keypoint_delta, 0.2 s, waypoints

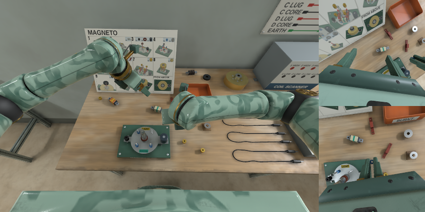R 60 446 251, -4 91 41, 99 -1 11, 11. L -81 391 367, 30 91 29, 70 -1 -71, 85. Base. Head 0 55. Camera 538, 0 82 57, 100 0 0

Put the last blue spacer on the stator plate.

R467500487474499484449499496 L465525518501500511492499502 B500500500
